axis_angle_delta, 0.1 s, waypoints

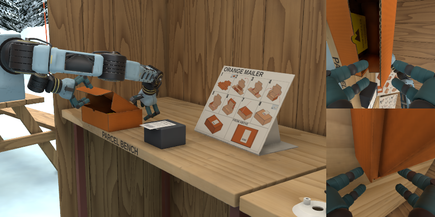R 643 -131 911, 21 52 -83, -2 85 53, 58, tips 19 -37 119, 19 37 119, -19 37 119, -19 -37 119. L 418 -58 1015, 93 -20 -30, 30 -4 95, 40, tips 19 28 112, 19 -28 112, -19 -28 112, -19 28 112. Base. Camera -465 -1451 1289, 67 72 -20, 73 -68 0

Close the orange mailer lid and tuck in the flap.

right position: 0.0 0.0 0.0; rotation: -0.64 -0.77 0.06 0.1; gripper: 5.8; index: 0.0 -0.1 0.0; middle: 0.0 0.0 0.0; ring: 0.0 -0.1 0.0
left position: 0.4 0.7 2.1; rotation: 0.28 0.60 0.75 7.3; gripper: 4.1; thumb: 0.0 0.1 0.0; index: 0.0 0.0 0.0; middle: 0.0 0.0 0.0; ring: 0.0 0.0 0.0
base: 0.0 0.1 0.0
